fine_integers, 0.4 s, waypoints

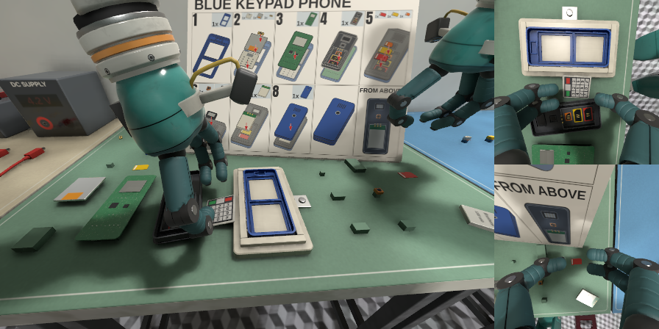R 350 -390 78, 18 -8 -98, -30 -96 2, 27, tips 0 -23 130, 12 21 131, -12 21 131. L 354 -49 29, -8 -24 -97, -95 32 0, 47, tips 0 33 130, 12 -32 131, -12 -31 131. Base. Head -21 34. Camera 190 -32 189, 77 -29 -56, -36 -93 0
34965,-38973,7780,30386,-4555,3019,2676,0,-2258,12951,1152,2128,13060,-1151,2128,13060,35377,-4854,2926,17046,-23845,2219,4743,0,3302,12985,1152,-3162,13061,-1151,-3140,13058,0,0,0,-3640,5993

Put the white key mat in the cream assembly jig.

34970,-38964,7786,30386,-4554,3022,2711,0,-2306,12920,1152,2119,13094,-1151,2119,13094,35290,-5614,432,16953,-23868,2364,4764,0,3341,13023,1152,-3172,13052,-1151,-3150,13048,0,2,0,-3640,5991
